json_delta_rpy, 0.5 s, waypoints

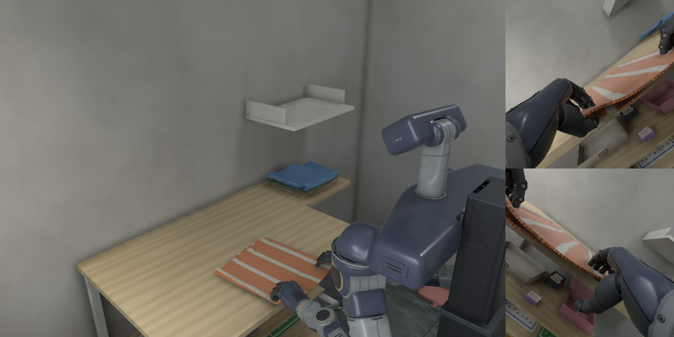R 394 -122 788, 66 16 -74, 71 18 68, 71, tips 15 5 125, 21 90 125, 4 90 125, -12 90 122, -27 92 108. L 396 103 813, 65 -16 -74, -72 18 -67, 15, tips 15 -32 124, 21 -61 125, 4 -62 125, -13 -57 122, -28 -59 109. Base. Camera -323 919 1735, 66 -64 -39, -70 -71 -3

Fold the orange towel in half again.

{"right": {"position": {"x": -0.2, "y": -0.2, "z": -2.7}, "rotation": {"roll": 0.0, "pitch": 0.4, "yaw": 0.0}, "grip": 0.71, "thumb": {"thumb_x": 0.2, "thumb_y": -0.3, "thumb_z": 0.3}, "index": {"index_x": 0.0, "index_y": -3.0, "index_z": 1.0}, "middle": {"middle_x": 0.0, "middle_y": -2.0, "middle_z": 0.0}, "ring": {"ring_x": 0.0, "ring_y": 0.3, "ring_z": 0.1}, "little": {"little_x": 0.0, "little_y": 0.5, "little_z": 0.1}}, "left": {"position": {"x": -2.8, "y": 1.0, "z": 3.2}, "grip": 0.00, "thumb": {"thumb_x": 1.0, "thumb_y": -15.1, "thumb_z": -4.8}, "index": {"index_x": -0.2, "index_y": 8.5, "index_z": -2.2}, "middle": {"middle_x": 0.0, "middle_y": 5.8, "middle_z": -2.0}, "ring": {"ring_x": 0.0, "ring_y": 2.5, "ring_z": -0.9}, "little": {"little_x": 0.0, "little_y": 2.2, "little_z": 0.0}}, "base": {"forward": -0.1, "left": -0.3, "turn_left": 0.0}}
